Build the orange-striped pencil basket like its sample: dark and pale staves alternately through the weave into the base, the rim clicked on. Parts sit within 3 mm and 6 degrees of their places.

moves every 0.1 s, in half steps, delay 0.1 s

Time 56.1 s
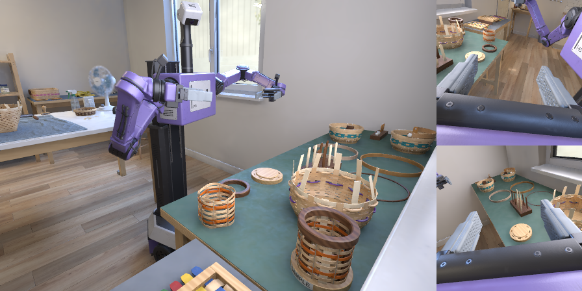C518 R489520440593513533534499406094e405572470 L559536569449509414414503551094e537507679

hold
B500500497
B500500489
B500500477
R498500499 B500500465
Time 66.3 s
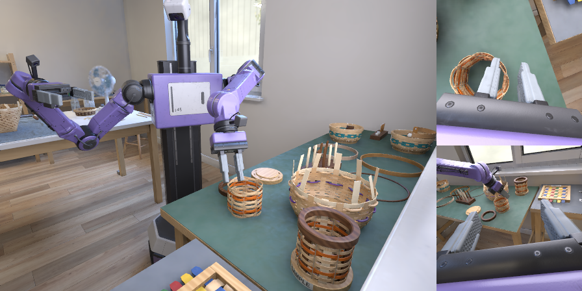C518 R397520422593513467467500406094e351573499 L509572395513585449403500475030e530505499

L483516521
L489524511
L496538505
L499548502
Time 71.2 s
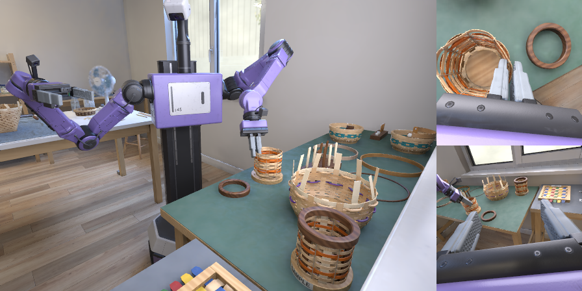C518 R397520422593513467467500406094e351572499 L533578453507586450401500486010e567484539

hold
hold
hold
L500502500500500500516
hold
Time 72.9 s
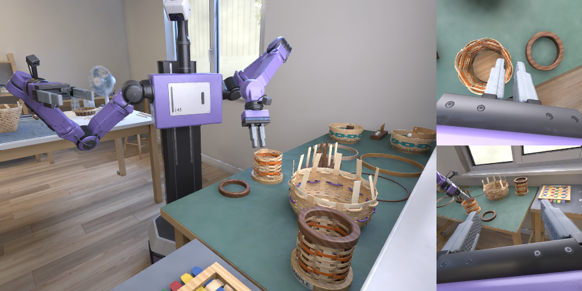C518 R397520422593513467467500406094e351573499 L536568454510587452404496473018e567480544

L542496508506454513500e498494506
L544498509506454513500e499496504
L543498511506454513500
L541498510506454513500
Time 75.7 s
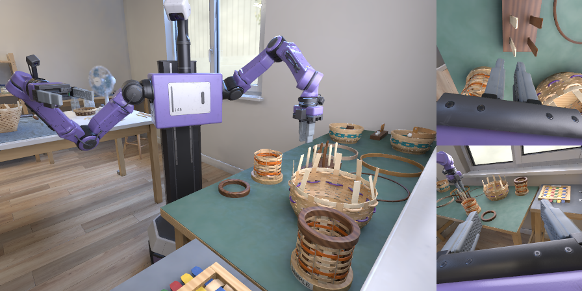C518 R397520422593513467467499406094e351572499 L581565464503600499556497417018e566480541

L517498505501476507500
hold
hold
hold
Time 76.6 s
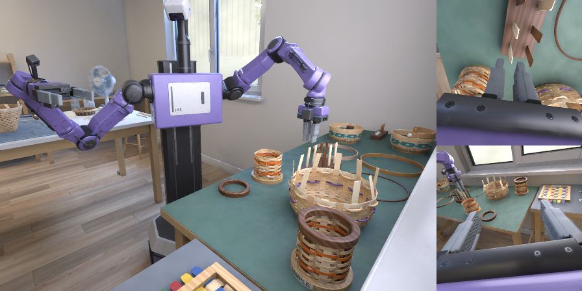C518 R397520422593513467467499406094e351572499 L584566464500600500564500423018e566481541

L502546501
L502536501
L500522500
hold
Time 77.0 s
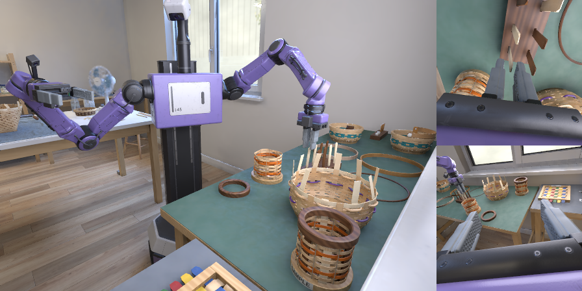C518 R397520422593513467467500406094e351572499 L584573464500600500564500423018e567483539

hold
hold
L500500500502500501492
hold
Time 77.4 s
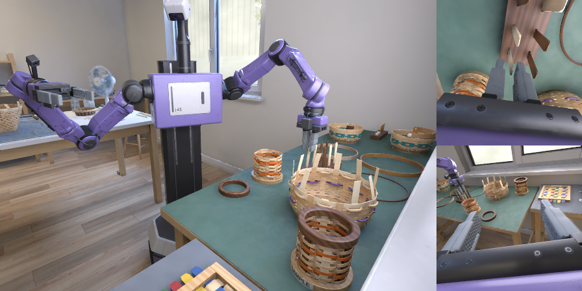C518 R397520422593513467467500406094e351572499 L584574464500600500564500423018e567483539

L500500500500500500495
hold
L500496500500500500497
L502486501
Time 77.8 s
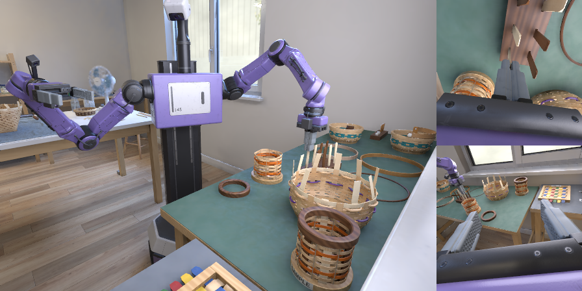C518 R397520422593513467467500406094e351572499 L584574464500600500564500423002e567483539

L500474500
L500452500
L500438500
L496440500500498500500
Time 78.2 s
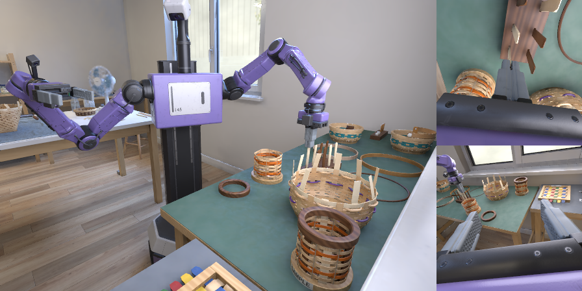C518 R397520422593513467467500406094e351572499 L584568464500600500564500423002e566481540

L490452498500494500500
L472462495500482500500
L454462492500470500500e472474500
L437456490500462500500e462466498
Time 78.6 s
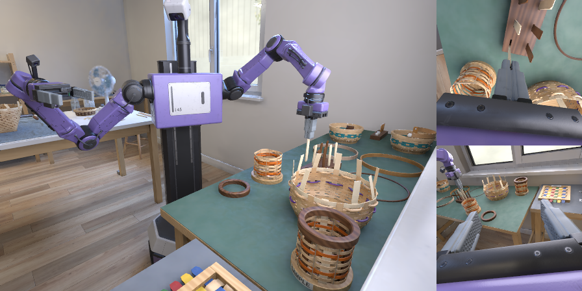C518 R397520422593513467467500406094e351572499 L580561464500600500570500428002e563477541

L427452488500456500500e455462495
L423450487500454500500e447460492
L422454486500452500500e445462491
L420460485500452500500
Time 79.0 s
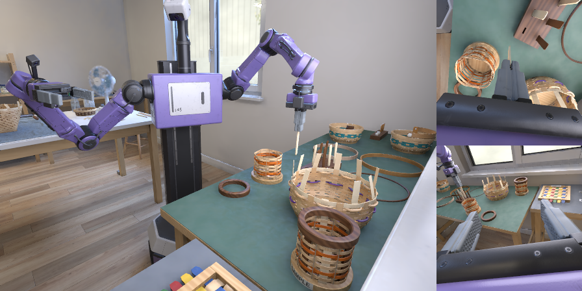C518 R397520422593513467467499406094e351573499 L569553462501600500586499448002e555471540

L415468486500454500500
L412478484499454502500
L410488483499454502500
L408494483499452502500
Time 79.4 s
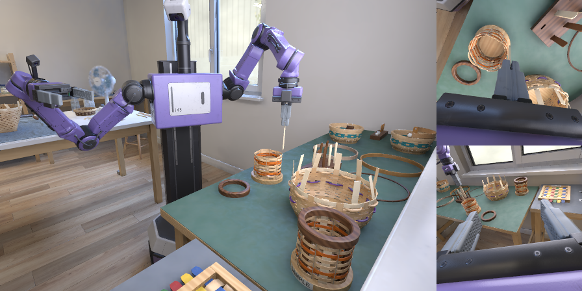C518 R397520422593513467467499406094e350573499 L554548459501600500596499472002e545466538

L408498483500452500500
L408498483500454500500
L413500485500456500500
L427500488499462502500
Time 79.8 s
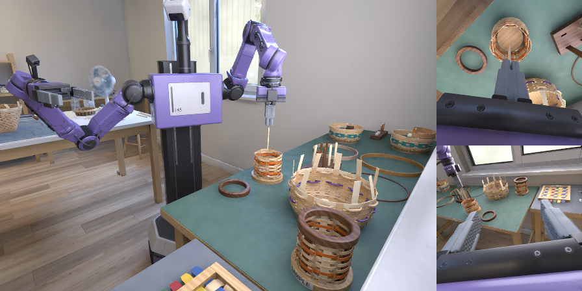C518 R397520422593513467467500406094e350573499 L539548457501600500600499499002e534463535

L445500491499472502500
L467500496499484502500
hold
hold
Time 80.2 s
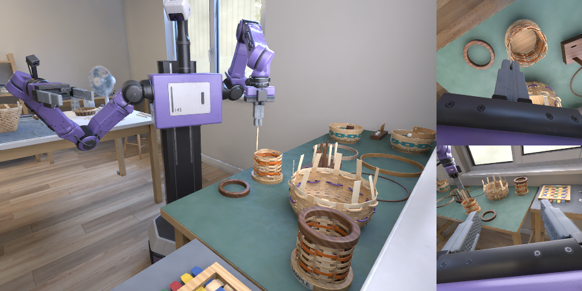C518 R397520422593513467467500406094e350573499 L532548455500600500599500511002e529462534

hold
L500508500
L500518500502498501500
L500532500
L500544500
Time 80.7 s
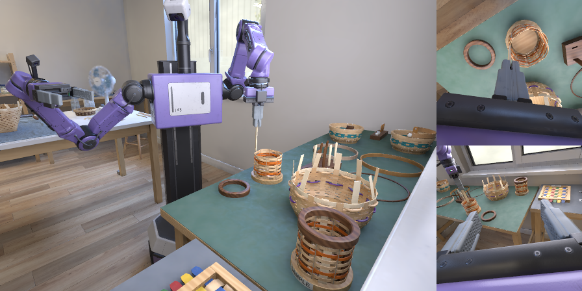C518 R397520422593513467467499406094e350573499 L532549455500600500599500512002e529463533

L500562500
L500580500
L500588500
L500586500
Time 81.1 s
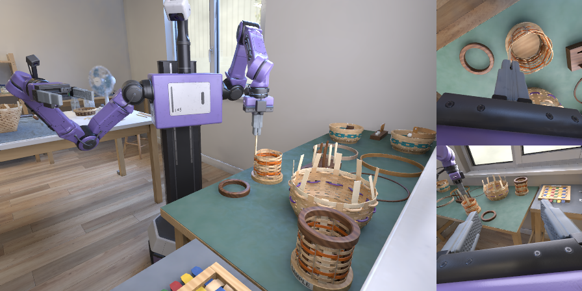C518 R397520422593513467467499406094e351573499 L532558455500600501599500512002e529465530

L500570500
L502554501
L502538501
L500530500
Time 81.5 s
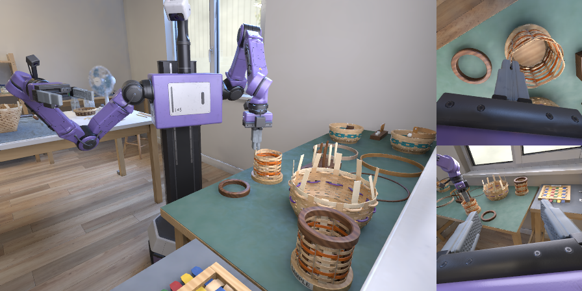C518 R397520422593513467467500406094e351573499 L532571455500600501599500512002e530469524

hold
L500510500
hold
hold
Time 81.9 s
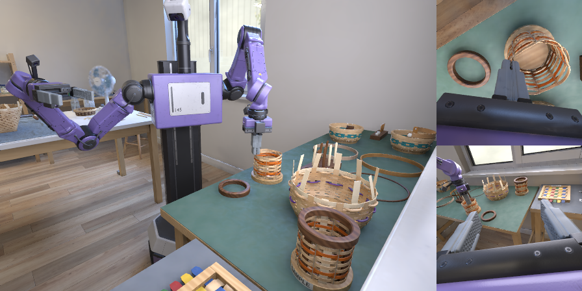C518 R397520422593513467467500406094e351573499 L532574455500600501599500512002e530470523

L500500500500500500516
hold
hold
hold
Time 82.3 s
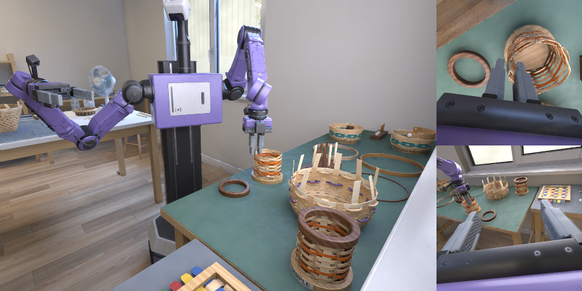C518 R397520422593513467467500406094e351573499 L532574455500600501599500512018e530470523

L499498502
L500488500
L502474501
L509454499498502499500
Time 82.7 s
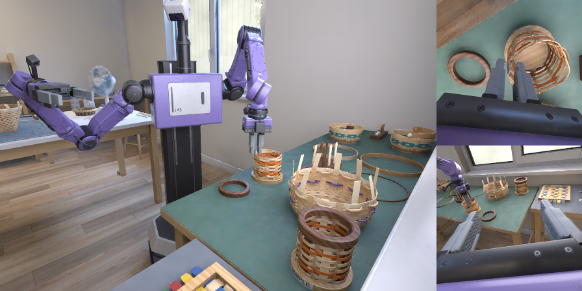C518 R397520422593513467467500406094e351573499 L532573455500600501599500512018e530469523

L519442501500506500500
L544450503500518500500
L568470503500530500500
L587490503500542500500
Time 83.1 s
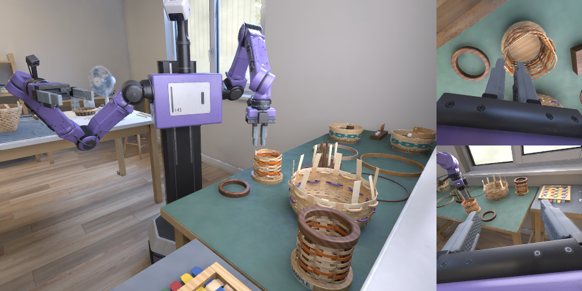C518 R397520422593513467467500406094e351573499 L538565455500600500600500504018e533467528

L594500501500546500500
L596504502500548500500
L596504502501546498500
L595506504501546498500e568530512
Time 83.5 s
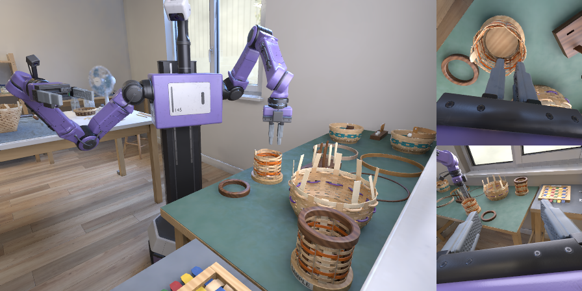C518 R397520422593513467467500406094e351573499 L553565456500600500598500478018e544471529

L596504502501546498500
L596506502500546500500
L596504502498546499500
L595506504498546499500
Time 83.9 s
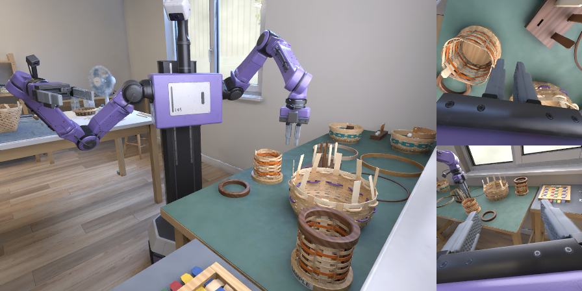C518 R397520422593513467467499406094e351572499 L567566456500600501590500457018e553475530

L595504504498548499500
L594504503500546500500
L590504501500544500500
L575504500501536498500
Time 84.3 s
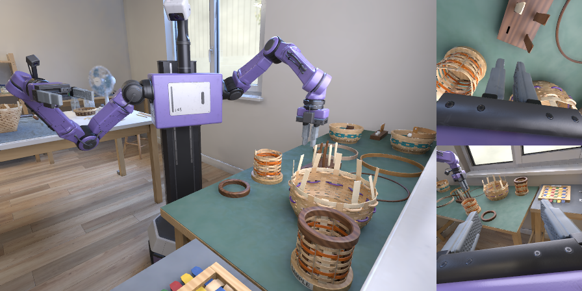C518 R397520422593513467467499406094e351572499 L584567456500600500573500432018e563483532

L558504501499528497500
L532502500
L514500501500508500500
hold
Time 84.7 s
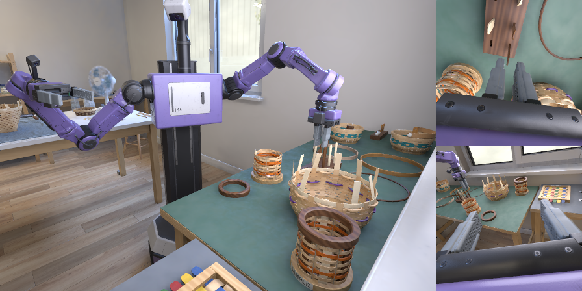C518 R397520422593513467467500406094e351572499 L591567456500600500565500424018e565486532

hold
hold
L500514500
L500526500
L498538499
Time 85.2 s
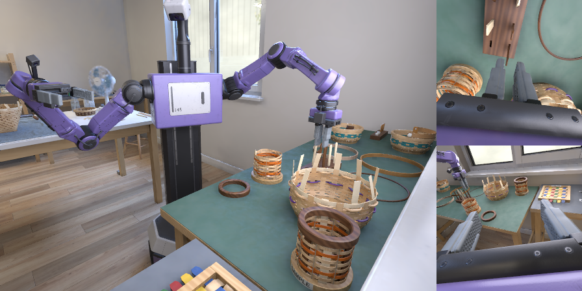C518 R397520422593513467467500406094e351572499 L591567456500600500564500423018e566487532

L498540499
L498530499
L500516500
hold
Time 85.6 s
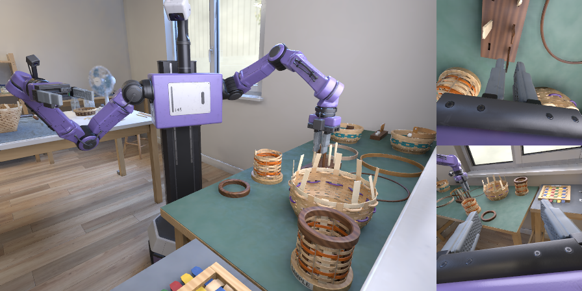C518 R397520422593513467467500406094e351572499 L591573456500600500564500423018e566489530

hold
L500500500500500500492
hold
hold
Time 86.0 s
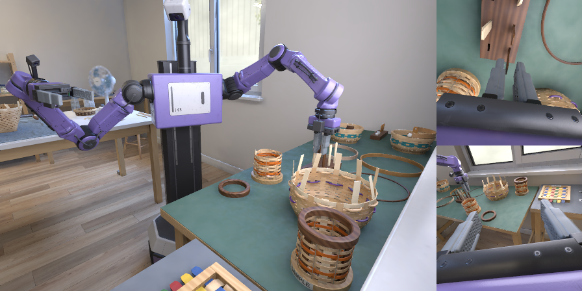C518 R397520422593513467467499406094e351572499 L591574456500600500564500423016e566489530

L500500500500500500496
hold
L500500500500500500497
hold
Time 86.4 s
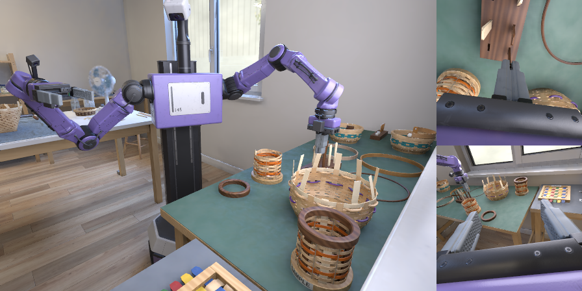C518 R397520422593513467467500406094e351572499 L591574456500600500564500423003e566489530

hold
L500496500
L500486500
L500470500
L500450500
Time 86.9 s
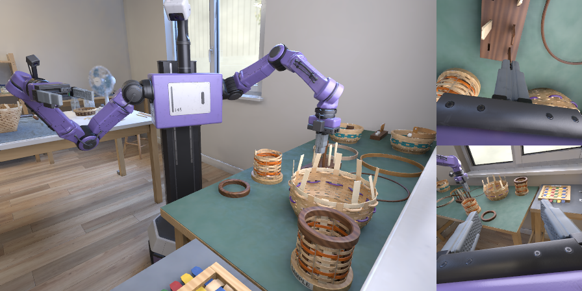C518 R397520422593513467467500406094e351572499 L591573456500600500564500423002e566488531

L499436502
L494440500500506500500
L486454499500512500500
L470462494500524500500
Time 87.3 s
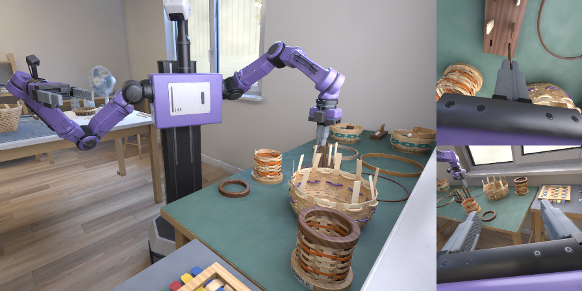C518 R397520422593513467467499406094e351572499 L591564456500600500563500423002e565485532

L455466493500536500500
L444462490500544500500
L437460490500548500500e494486510
L435460489500550500500
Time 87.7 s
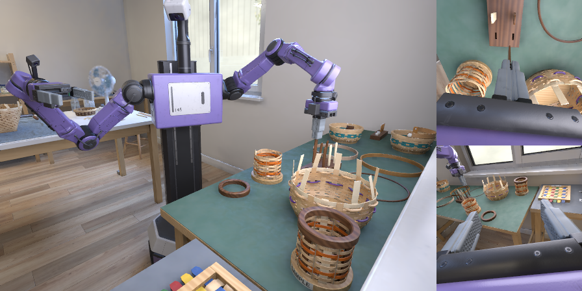C518 R397520422593513467467500406094e351572499 L584558455500600500547500412002e563482534

L435460489500550500500
L437462490500550500500
L435460489500550500500
L435462489500550500500
